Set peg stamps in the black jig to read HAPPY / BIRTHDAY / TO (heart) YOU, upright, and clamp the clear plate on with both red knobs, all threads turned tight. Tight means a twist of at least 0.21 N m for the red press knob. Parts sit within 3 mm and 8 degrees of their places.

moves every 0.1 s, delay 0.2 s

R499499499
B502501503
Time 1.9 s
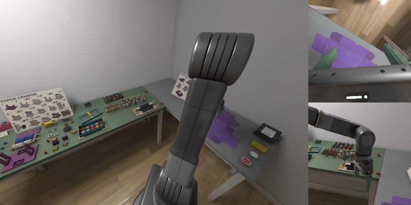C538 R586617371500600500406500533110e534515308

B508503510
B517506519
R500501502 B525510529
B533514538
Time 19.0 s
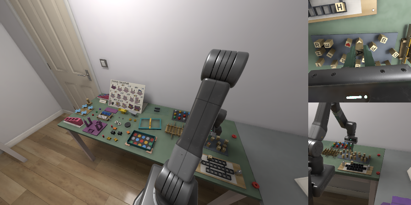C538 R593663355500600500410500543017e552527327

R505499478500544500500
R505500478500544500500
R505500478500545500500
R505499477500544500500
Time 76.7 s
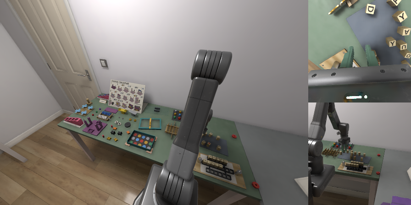C538 R577668365501600499575500566027e545528333

R488512531501511501500
R493518516
R497514505501501500500
R499507500
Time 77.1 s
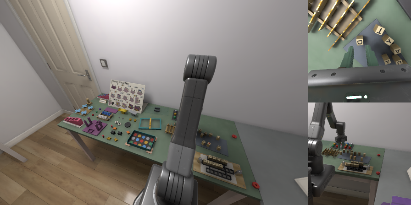C538 R571672382500600500587500549027e541533342

R500503499
hold
hold
hold
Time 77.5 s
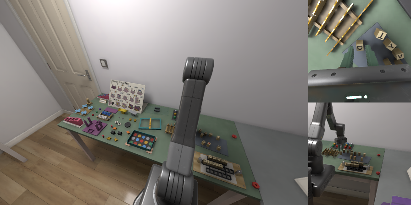C538 R571675382500600500587500549027e542536346

hold
hold
R500499499
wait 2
R500502498500499500500
R500506498
R500511499
R500514499
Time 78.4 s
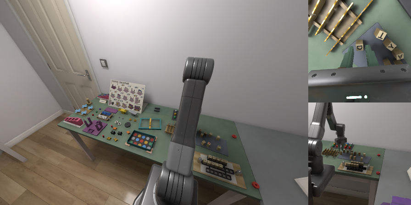C538 R571676382500600500587500549027e542536346

R500511499
R500505499
hold
hold
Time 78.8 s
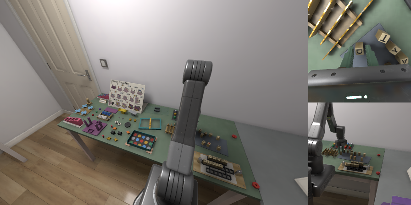C538 R571681382500600500587500550027e543540350

R499500499500500500473
hold
hold
hold
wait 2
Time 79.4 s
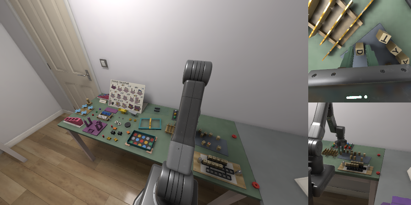C538 R571681382500600500587500550021e543540350

R500498500
R500490500
R500480499
R500467497
R503460495500499500500
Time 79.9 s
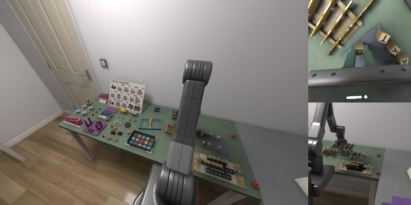C538 R571680382500600500587500550017e543539349

R509467483500495500500
R516479471499492500500
R522490462500489500500
R525497457500487500500
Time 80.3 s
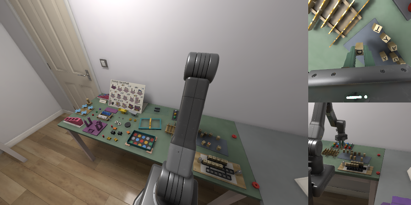C538 R573665379500600500585500552017e541530338

R526499455500486499500
R526499455499486499500
R526500455499486500500
R526500455500486500500
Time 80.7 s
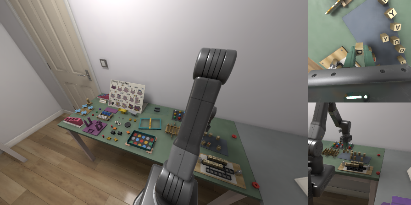C538 R583663361500600501574500567017e546526328

R525499455500486499500
R525499455500486499500
R526500456499486500500
R526500456499486500500
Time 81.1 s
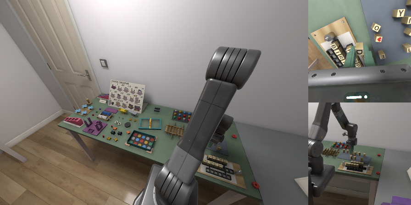C538 R595663342500600501558500582017e554524319

R524503458499486499500
R521506462500487499500
R514512475500492500500
R507517488
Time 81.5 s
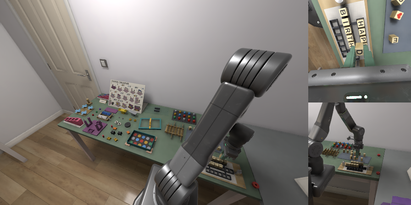C538 R606663323500600500539500592017e562524311

R502514496
R500507499
hold
hold
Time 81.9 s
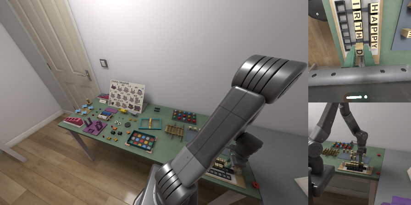C538 R611669315499600500533500594017e569528310

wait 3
R498500501
hold
R498499500
hold
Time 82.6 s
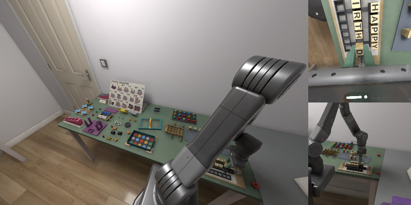C538 R611670316500600500533500594017e570528310

hold
R500508500
R500516500
R500519500
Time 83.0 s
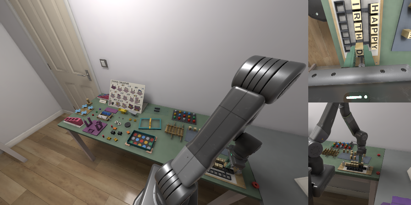C538 R610670316500600500533500594017e570528310

R499517500
R499515499
R499512499500499499510
R499506500
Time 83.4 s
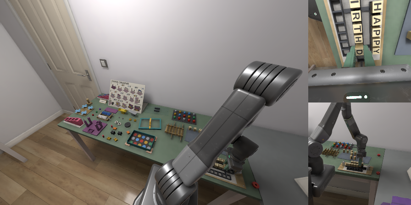C538 R611677316500600500533500594017e576533314

R499501500500500500500
hold
R499498500
R499489500
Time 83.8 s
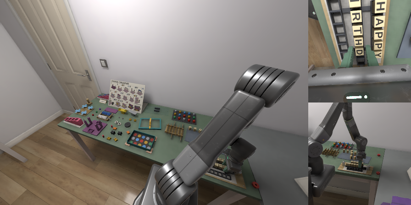C538 R611681316500600500532500595027e578535315

R499479501
R497471508500497500500
R495469518500493500500
R494480530500488500500
